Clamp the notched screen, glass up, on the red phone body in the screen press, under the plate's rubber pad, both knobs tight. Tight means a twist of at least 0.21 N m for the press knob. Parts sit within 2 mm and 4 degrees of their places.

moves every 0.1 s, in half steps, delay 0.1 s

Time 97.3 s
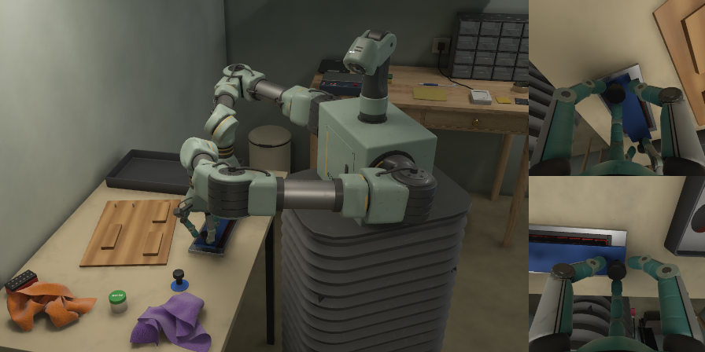C530 R465711590500600500555500583038t500473647i523513647m476514647e475643658 L454711546500600500400500498038t500527647i523486646m477487646e479640481

R503496499501346498500 L503496499501346498500
R503496499500346500500e498478493 L504498499501346498500
R501496498500348500500 L503498499500348500500
R503498499500348500500 L503498497500348500500t500499500
R503498499502346501500 L503498499500348500500t500495500i493504500m504502500
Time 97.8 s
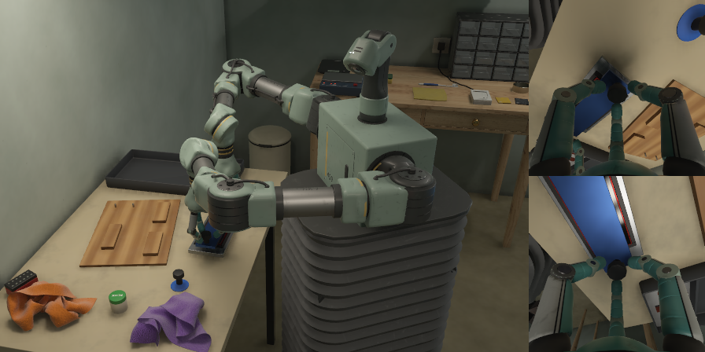C530 R465711590500600500449500586038t500473647i523513647m476514647e475639658 L455711546500600501458501409038t500527647i523486646m477487646e479646480

R503498499502346501500 L503498499500348500500i492505500
R503496499500346500500e499476497 L503498499500378500500t500495500i495503500m504502500
R503496499501348498500t500501500i499499500m501499500 L503498499500426500500i496502500m504503500
R502496501501348498500t500505500i495497500m505497500 Lt500501500i501499500m504503500
R503498499502348501500 Lt500498500i499500500m501501500
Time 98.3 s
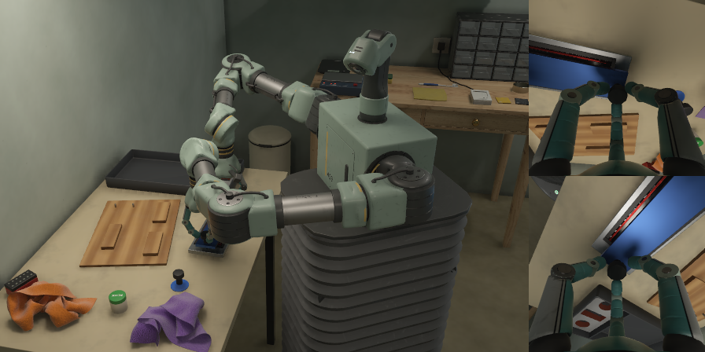C530 R465711589500600500400500491038t500473647i523513647m476514647e475635657 L455711546500600500550500414027t500522647i518490647m481489647e479653480

R501498498500378500500t500505500i495497500m505497500 L503498499500498500500t500493498i493504497m506504497
R503498499500426500500t500505500i495497500m505497500 Lt500488495i487507494m510506494
Rt500501499i498499499m502499499 Li488507494
R503496499500492500500t500506497i492495496m508496496 Lm510507495
R503498499t500510495i486491492m514493493 Lt500491496
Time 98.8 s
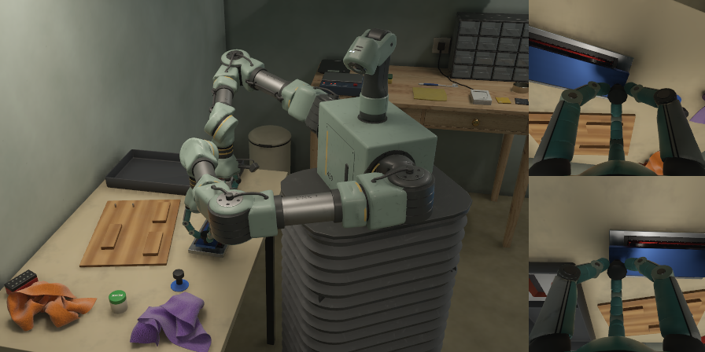C530 R465711590500600500434500425026t500479647i518511648m481510647e474632656 L455711546500600500554500416024t500521647i517490646m483489646e480653480

Rt500513494i483489490m516492491
Rt500510496i486490493m513494494
Rt500508497i489492494m510496495
hold
R503494497
Rm511496495
hold
Li490508495
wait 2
R503496499500548500500t500510496i487490493m514495494 L503496499500550500500
R503496499499598502500t500511495i486489492m515494493 L503496499500598500500
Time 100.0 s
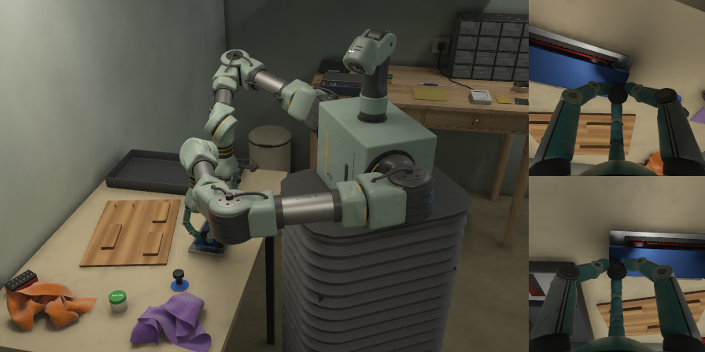C530 R465711590500600500434500425024t500480646i517511646m482509646e474632656 L454711546500600500553500415024t500521647i517491646m483490646e480653480

R504496499499638502500t500512495i484489491m516493492e502516505 L503496499499636502500
R505496498499650502500i484491491m514492492 L503496499501648503500
R503496497500652500500i483491491 L503496499501650503500t500489495i488509493m511507494
R503496497500654500500 L503496499500652500500t500487494i487509492m512507493e500472506
R503496499500654500500e501520504 L501498498500652500500t500486494i485510491m514508492
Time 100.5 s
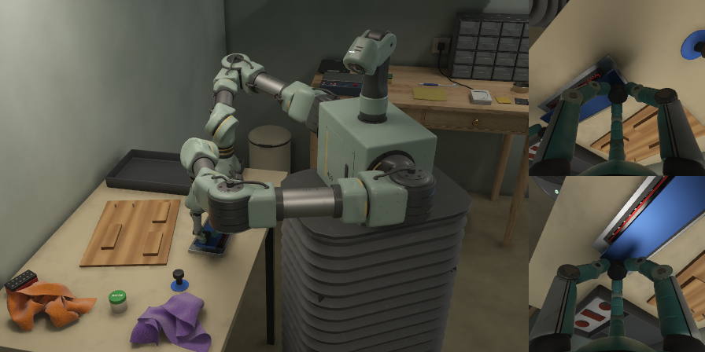C530 R465711589500600500403500524024t500480646i518510646m483510646e474636657 L455711546500600500450500414024t500521646i517491646m483490646e479645480

R503496499499654502500 L500496500500652500500
R501496498499652502500 L502496501499650502500m513509493
R501496498499652502500 L502496501501650503500
R501496498499652502500 L504496499501652503500
R503496499500654500500e500516500 L502496501500652500500
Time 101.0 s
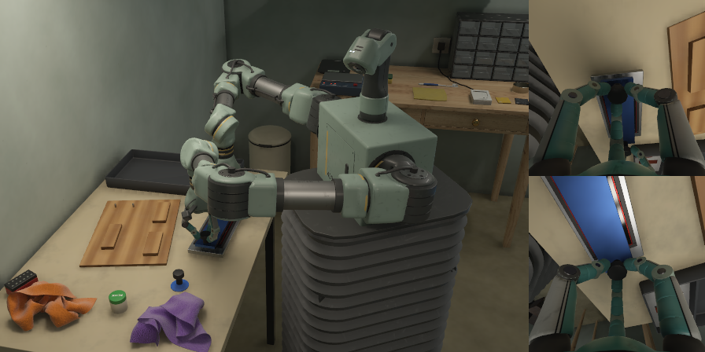C530 R465711589500600500468500595024t500480646i518510646m483510646e475640657 L455711546500600500400500495024t500521646i517491646m484490646e479640481

R503496499500654500500 L502496501500652500500
R503496499500654500500 L504496501500652500500
R503496499499652502500 L504496501502652501500
R502496501499652502500 L504496501502652501500
R502496501500652500500 L504496501502650501500
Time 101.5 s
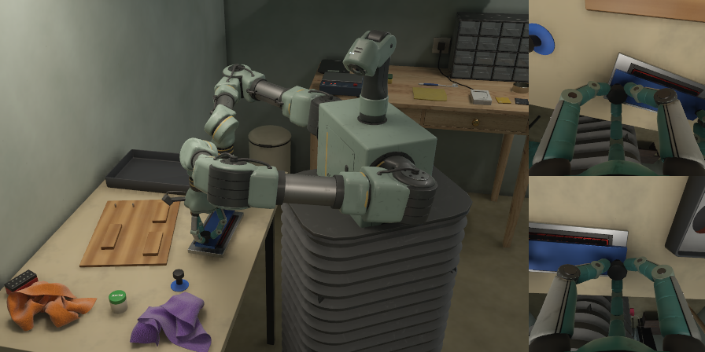C530 R465711589500600500571500570024t500480646i518510646m483510646e475644658 L454711546500600500451500587024t500520646i517490646m484490646e480635482

R503496499500654500500e498514499 L506496502499650502500
R503496499500654500500 L506496502499652502500i485512491e499494508
R503496499500654500500 L506496502499652502500
R503496499500652500500 L506498502500652500500
R503496499500652500500i483491491m513491493 L506496502500652500500
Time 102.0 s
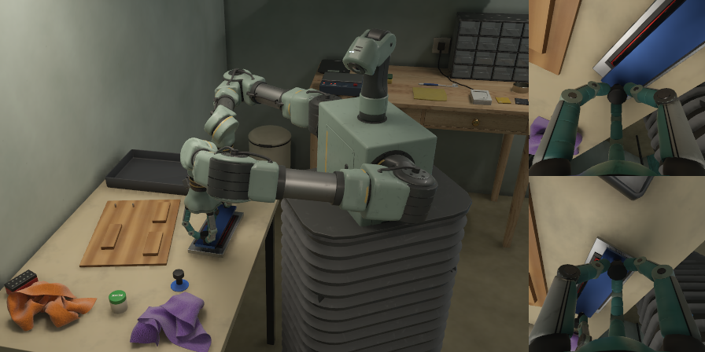C530 R465711589500600500594500467024t500480646i518510646m483510646e475648658 L454711546499600500556500583024t500520646i517490646m483489646e480631483

R503496499500652500500 L506496502500652500500
R503496499500654500500 L506496502500652500500
R504496499500654500500e499516496 L506496500500652500500
R503496499500646500500t500509496i487493494m511493495 L506498500500644500500t500490496i489509494m510508495
R503496499499604502500t500503499i496498498m504498498 L506498500500604500500t500497498i496503498m504503498
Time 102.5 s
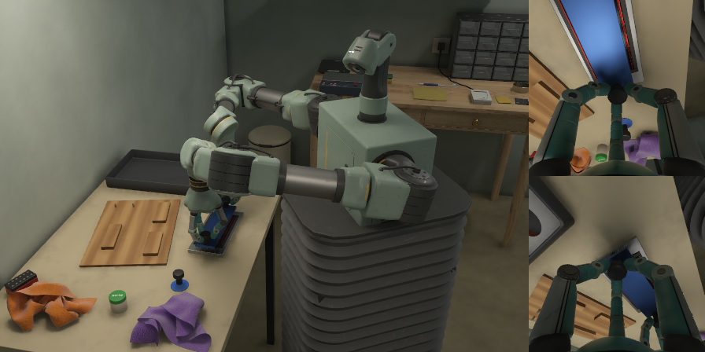C530 R465711589500600500511500401024t500480646i518510646m483510646e475652658 L454711546499600500599501487024t500520646i516490646m483490646e481629484

R503496499499548502500t500499500i501500500m500501500 L506496500500548500500t500501500i501500500m500499500
R504496499500470500500t500498500i502501500m498501500 L504496499500470500500t500502500i502499500m499499500
R503496499500408500500t500497500i502502500m497501500 L504498499501408498500t500503500i503499500m498498500
R503498499501368498500t500496500i503502500m497502500 L504498499501366498500t500504500i504498500m497498500
R503498499502352501500m497502500 L503498497501352498500m497499499
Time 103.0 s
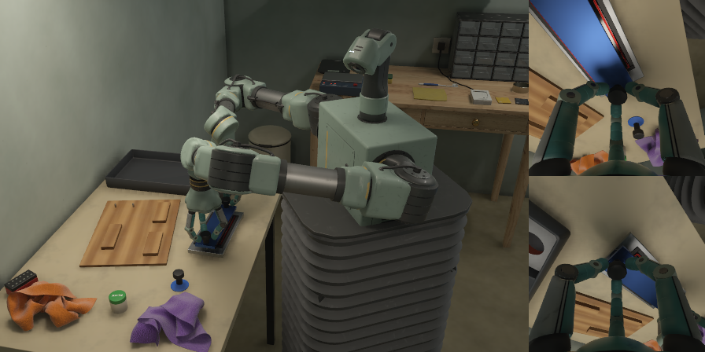C530 R465711589500600500509500400030t500477646i520512647m480511646e475653658 L454711546500600500599500485030t500524646i519489646m480487647e481628485

R503498499502348501500i503501500e496478499 L503498497500348500500
R503496499500346500500t500499500i502501500m498501500 L503498499500346500500i502499500m499500500
R503496499500346500500t500499500 L503498499500346500500t500501500
R503496499500346500500t500499500 L503496499500346500500i502499500e498520495
R503498499500346500500 L503496499500346500500m499500500
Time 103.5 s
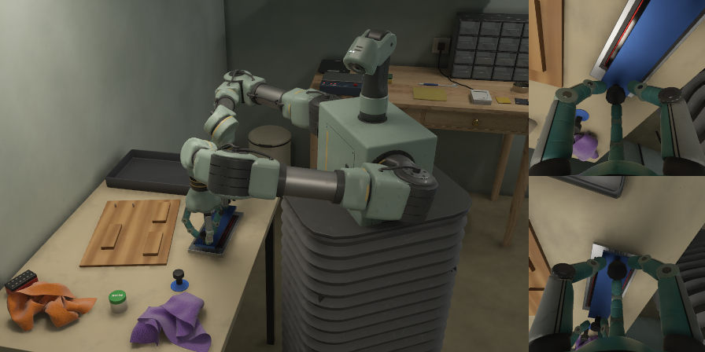C530 R465711589500600500593500464037t500474646i523513647m477513646e475649658 L455711546500600500557500582037t500526646i522487646m478486646e480630484

R503498499502346501500e498478495 L503498499500346500500
R503496499502348501500 L503498499500348500500
R503496499500348500500 L503498499500348500500
R503496499501348498500 L503498499502348501500
R503498499501346498500 L503498499502346501500e497532490
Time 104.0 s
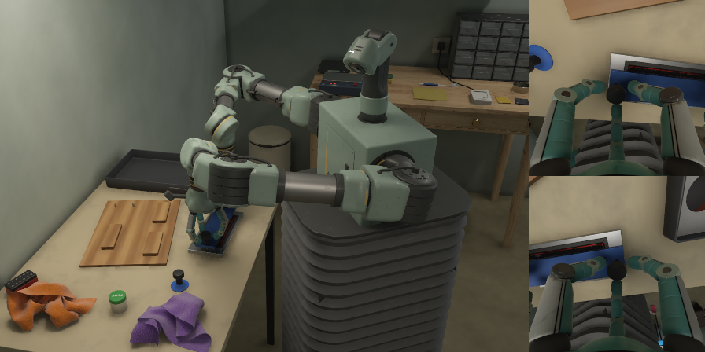C530 R465711589500600500573500569037t500473646i524513647m477513646e475645658 L454711546500600500451500587038t500527646i523486646m477486646e480634483

R503498499500346500500 L503498499500346500500
R503498499500346500500e499480497 L503496499501346498500
R503498499500348500500 L503498499501346498500
R503496499500348500500 L503498499500346500500
R503496499500348500500 L503498499500348500500
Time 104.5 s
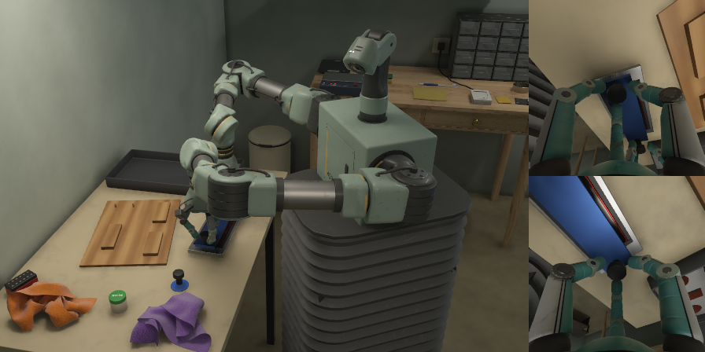C530 R465711590500600500470500595037t500473646i524513647m477513646e475641658 L454711546500600501400500493038t500527646i523486646m477486646e479640481

R503496499500346500500e499476497 L503496499500348500500
R503498499500346500500 L504498499501348498500
R503496499500346500500 L504498499501346498500
R503498499500346500500 L503498499500346500500
R503496499502348501500t500504500i496498500m503498500 L503498499500346500500t500496500i497502500m503502500
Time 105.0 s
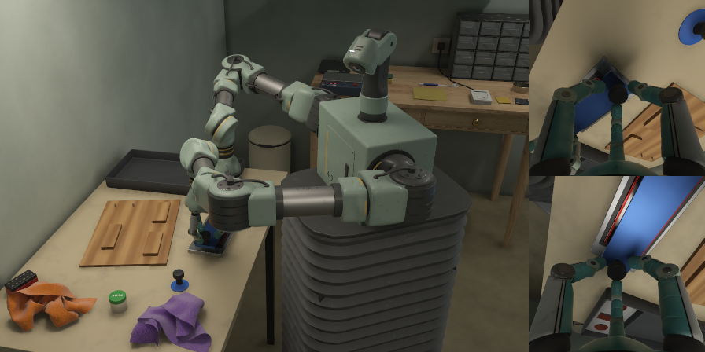C530 R465711589500600500400500503037t500473646i524513647m477513646e475636657 L454711546500600501473501404038t500527646i523486646m477486646e479647480

R503498499502348501500t500505500i495497500m504498500e496476492 L503498499500348500500t500492500i494504500m506504500
R503496499502356501500i495497500 L503498499500356500500t500496499i496503499m505503499
R503498499501396498500t500505500i495497500m504498500 L503498497500396500500t500499500i498501500m502501500
R503496499501444498500t500505500i495497499m504498500 Lt500501500i496502500
Rt500499500i499500499m504498500 Li497502501m499500501
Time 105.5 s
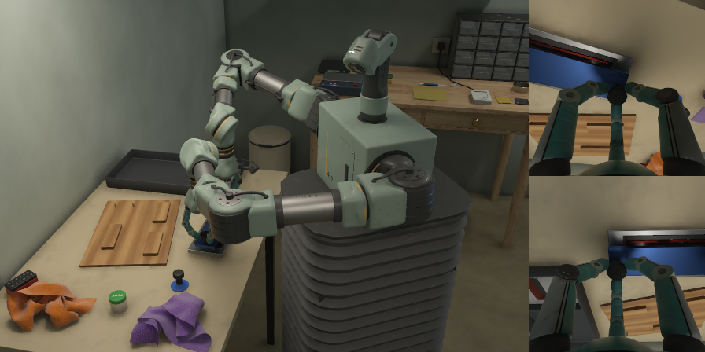C530 R465711589500600500433500426027t500479647i518511647m481511647e474632656 L454711546500600500556500417029t500522646i519489646m481488646e479652480

Rt500504498i493496497m506497498 L503496499500496500500i496502500
Rt500509495i487492493m512494494 Lt500496499i496502498m505503498
Rt500512495i484490492m514493493 Lt500492497i492505495m510506495
R503498499499526502500t500509496i488492493m511494494 L503498499500528500500t500494497i494504496m508505496
R503496499499574502500i488492494 L503498499500574500500t500494497i492504496m508505496
R503496499499618502500 L503496499500618500500t500493497i491505495m510506495
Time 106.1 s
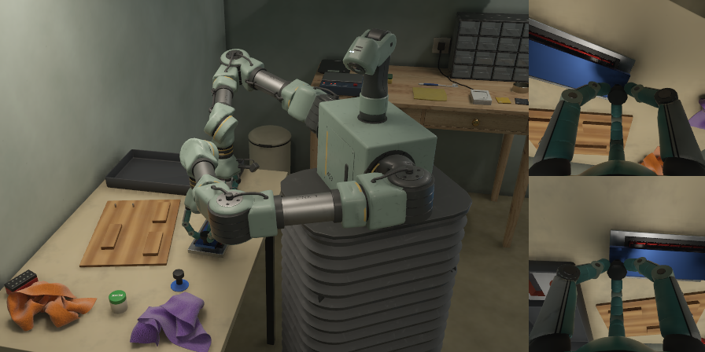C530 R465711590500600500434500425024t500480646i518510647m483510646e474632656 L454711546500600500557500418025t500521646i516490646m482489646e479653480

R503496499500644500500t500509496i487492493m511494494 L503496499500644500500i490506495m511506495
R503498499500652500500t500510496i486492493m512493494e499518502 L503496499502652501500t500492497i490507495
R503496499500654500500t500511495i484491491m514492492 L503496499501652503500t500490496i489507494m513506494
R503496497499652502500t500512495i483490491m515492492 L503496499501652503500t500489495i487508493m514507493
R503496499499652502500 L502496501499652502500t500488495i486508492m515507493
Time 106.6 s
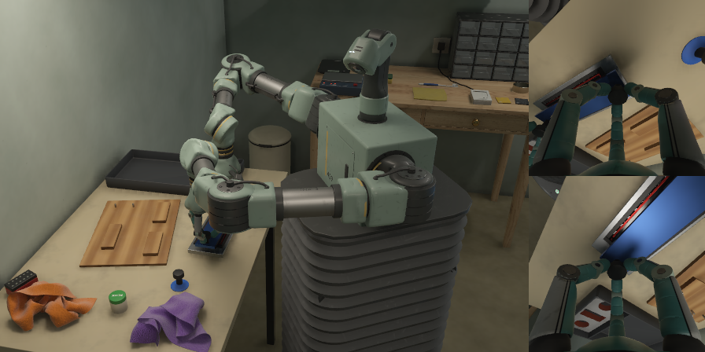C530 R465711590500600500401500512024t500480646i518510647m483510646e474636657 L455711546500600500465500406025t500521646i516491646m482490646e479646480

R503496499499652502500 L502496501500654500500e501474509
R503498499500654500500e499518502 L502496501500654500500
R503498499500654500500 L502496501500654500500
R501496498500654500500 L504496501499654502500
R503498499499654502500 L504496501501654503500
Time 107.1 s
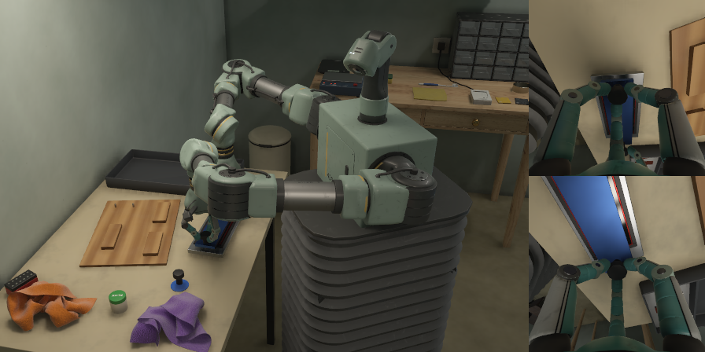C530 R465711589500600500467500595023t500480646i518510646m483510646e475640658 L454711546500600500400500491024t500521646i516491646m483489646e480639481

R503498499499654502500 L504496501502654501500e500488506
R503498499499652502500 L504496501500654500500
R503496499500652500500 L506496502500652500500
R503498499500652500500 L506496502500652500500
R503498499500654500500e496518499 L506496502500654500500
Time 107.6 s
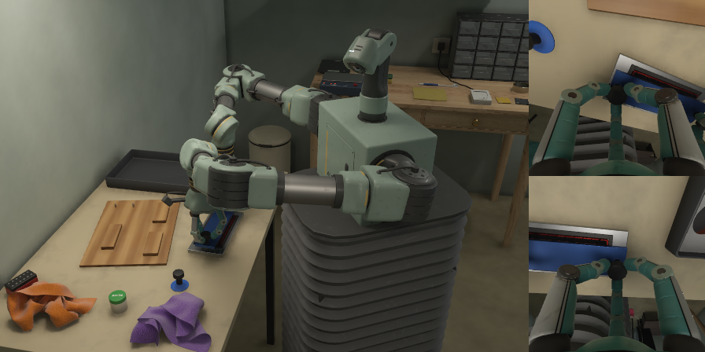C530 R465711589500600500571500571023t500480646i518510646m483510646e475645658 L454711546500600500448500586024t500520646i517490646m483489646e480635482

R503498499500654500500 L506496502500654500500
R503496499500654500500 L506496502500654500500
R503496499500654500500 L506496500500652500500i485509492m513510493
R503498499500654500500 L506496500500654500500
R503498499500652500500e500516500 L506496500500654500500
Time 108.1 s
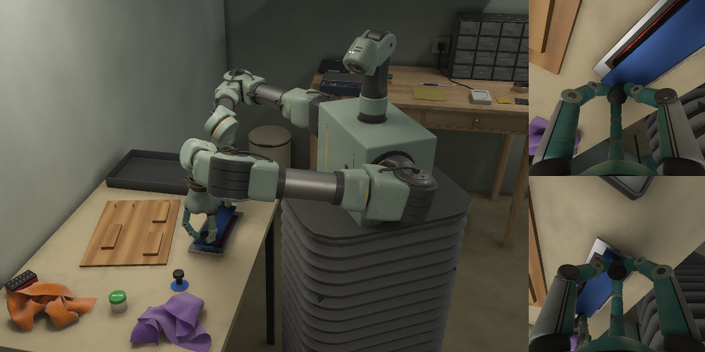C530 R465711589500600500594500467023t500480646i518510646m483510646e475649658 L454711546500600500554500584024t500520645i516490646m483489646e480631484

R503498499500652500500 L506496500500654500500
R503498499500652500500 L506496500500652500500
R504498499500654500500 L504496499500652500500m515509492
R504498499500628500500t500506497i491495496m507495496 L504496499500626500500t500495498i493505497m508504497
R504498499500580500500t500501500i499500500m501500500 L505496498500582500500t500499500i501500500m501500500
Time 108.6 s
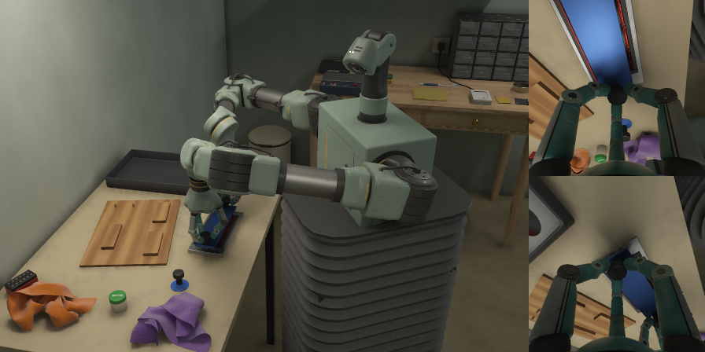C530 R465711589500600500512500401023t500480646i518510646m483510646e475653658 L454711546500600500599500488024t500520646i516490646m482489646e481628485

R503498499500510500500t500498500i501501500m499501500 L504496499500510500500t500501500i502499500m499499500
R503498499502436501500t500497500i503501500m498501500 L504498499500438500500t500503500i503499500m498499500
R503498499502384501500t500496500i503502500m497502500e495478496 L503498499500384500500t500504500i503499500m497498500
R503496499500356500500t500496500i505502500m496502500 L503498499503356499500
R503496499500350500500t500497500i503502500 L503498497502348501500t500501500
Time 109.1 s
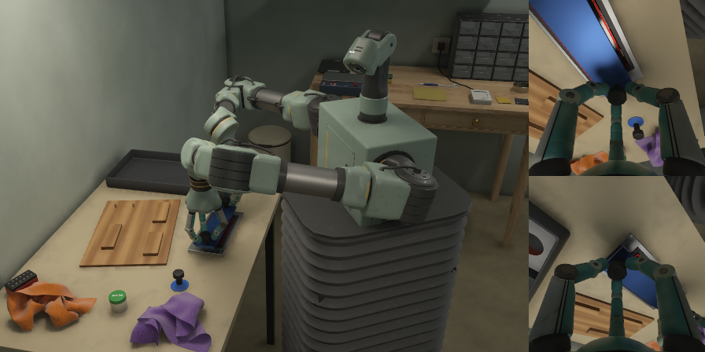C530 R465711590500600501509501400030t500477646i520511647m480511646e475653658 L455711546500600500599500485031t500523646i519489646m479487647e481628485

R503496499500348500500t500498500 L503498497500346500500t500501500i502499500e496522492
R503498499500346500500 L503498499500348500500t500501500i503499500m499500500
R503498499500346500500 L503498499501346498500t500502500
R503498499500346500500 L503496499500346500500
R503496499500348500500 L503498499500346500500
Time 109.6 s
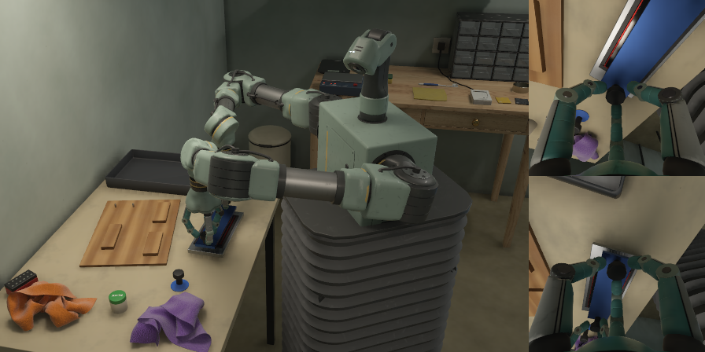C530 R465711590500600500593500464037t500474646i523513647m477513646e475649658 L455711546500600500557500582036t500526646i522487646m477486647e480631483

R503496499502348501500e498478495 L503498499500348500500
R503496499502348501500 L503498499500348500500
R503496499500346500500 L503498499500346500500
R503496499501346498500 L503496499500346500500
R503498499501346498500 L503498499500346500500
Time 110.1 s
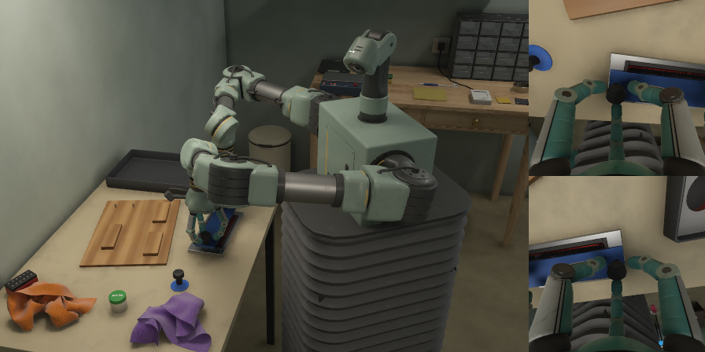C530 R465711589500600501573500568037t500474646i523513647m477513646e475644658 L454711546500600500451500587037t500527646i523487646m477486647e480634482

R503498499500346500500e498476495 L503496499500348500500
R501498498500348500500 L503498499500348500500
R503496499500348500500 L503498497500348500500e498534495
R503496499500348500500 L503498499500346500500
R503496499500346500500 L503498499500346500500
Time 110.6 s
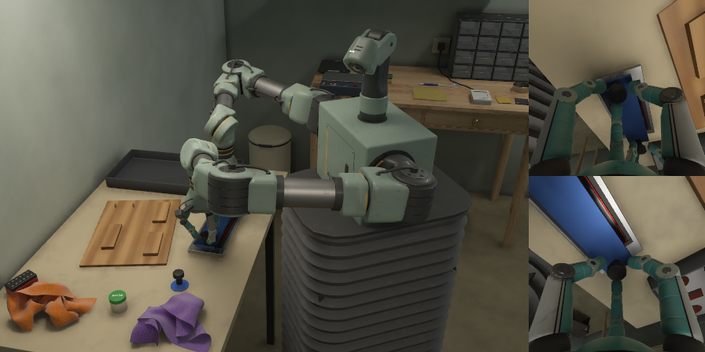C530 R465711589500600500470500595037t500474646i523513647m477513646e474640657 L454711546500600500400500494037t500527646i523487646m477486647e479639481

R503496499500346500500 L503496499500346500500
R503498499500346500500 L503498499500346500500
R503498499500348500500e497476490 L504498499500346500500
R503498499500348500500 L504498499500348500500
R501496498502348501500t500508500i495497500m504498500 L503496499500348500500t500493501i494504501m504503500
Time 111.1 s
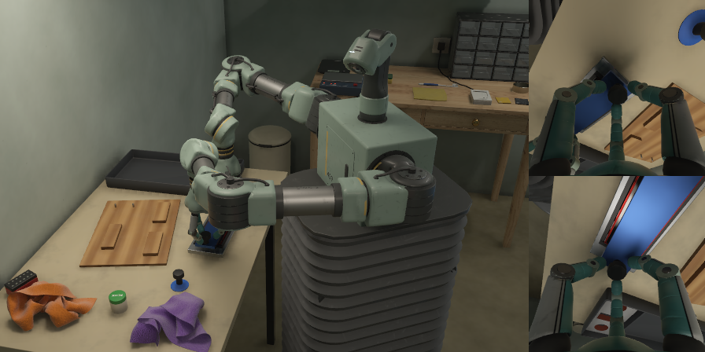C530 R465711589500600500401500514037t500474646i523513647m477513646e474636657 L454711546500600500463500407037t500527646i523487646m477486647e479646480

R503496499502346501500t500509500 L503498499502348501500t500490501i492505501
R503496499502372501500t500504500i495497500m504498500 L503498499502374501500t500495500i496502500m505503500
R503498499500420500500t500499500i495497500m504498500 L503498499500420500500t500500499i496502499m505503499
Rm502499500 Lt500495498i495502498m503502498
Rt500507498i494496497m505497498 Lt500490497i489505496m508506496
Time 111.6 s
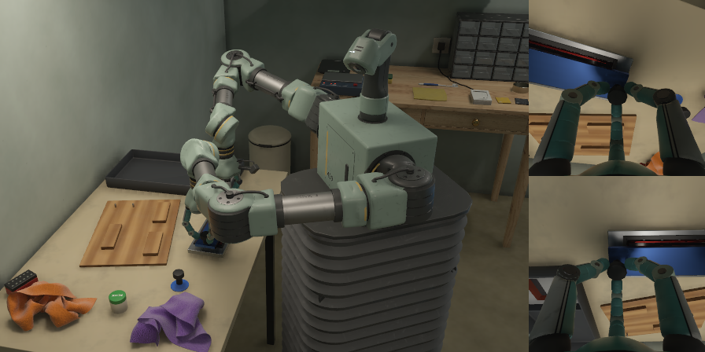C530 R465711589499600500433500426027t500478647i518511647m481511647e474632656 L455711546499600500556501417027t500521647i518490647m481488647e480652480

Rt500512496i490494494m509495495 Lt500487495i486507493m511508494
Rt500513495i487492493m512493494 Lt500488495m511509494
Rt500510496i490492494m510494495
Li488507494
R503496499500526500500 L503496499502528501500
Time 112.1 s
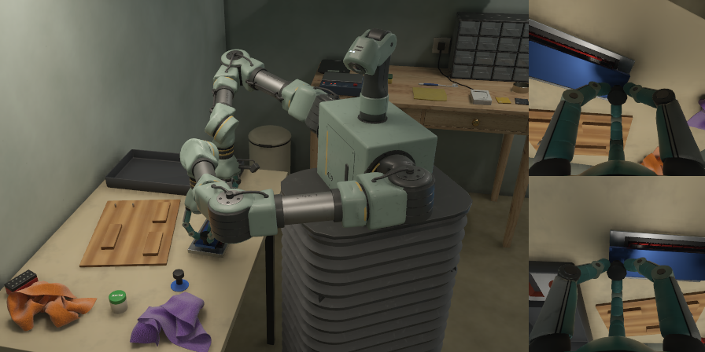C530 R465711589500600500436500423024t500480647i517510647m482511646e474632656 L455711546500600500559500420024t500520647i516491647m482488646e479652480

R503496499500570500500 L503498499502574501500
R503496499500614500500 L503498499502618501500
R503496499500636500500e499516502 L503498499499644502500t500488495i487509493m513509493
R503498499500644500500m508492495 L502496501499652502500t500486494i486510492m515509492
R503498499500646500500t500511495i488491493m510491494 L502498501499654502500t500485493i484511491m517510491e499470508
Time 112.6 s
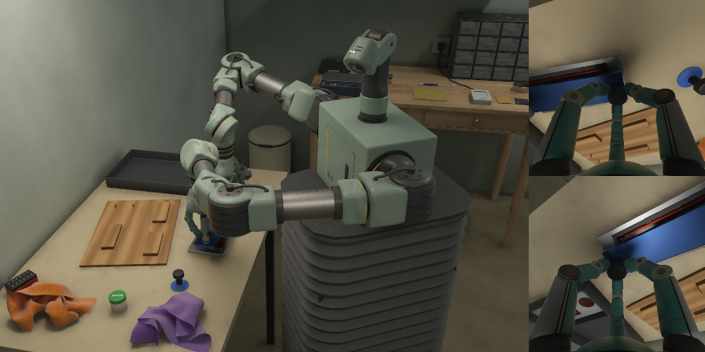C530 R465711589500600500403500476024t500480647i518510647m483511646e474635656 L455711546500600500498500400024t500520647i516490646m481490646e479648480

R503498499499648502500t500513494i486490492m511490493e501518504 L502498501500654500500
R503496499499646502500t500514494i485490492m513490493 L502498501500656500500
R503496499499646502500 L501496503500656500500m516510492
R503498499500646500500 L503498503502656501500
R503496499500646500500 L503498503502654501500
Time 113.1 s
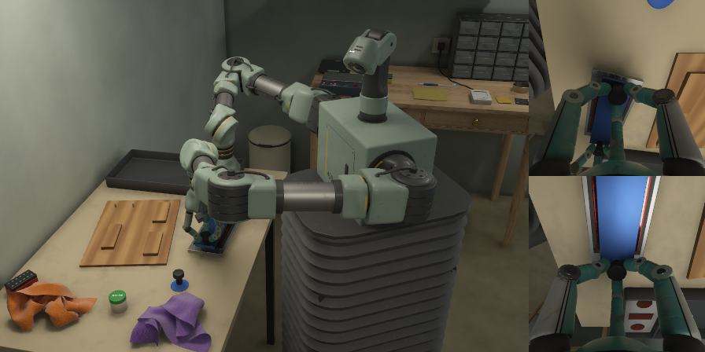C530 R465711589500600500432500574024t500480646i517510646m483511646e474638657 L454711546500600500409500458024t500520647i516491647m482489646e479641481

R503496499500646500500 L503496503502654501500e501482509
R503496499499646502500e500516500 L505498504500654500500
R503496499499648502500 L505498504500656500500
R503496499499648502500i485489491m513489492 L506498502500656500500
R503498499500646500500 L508498503502656501500
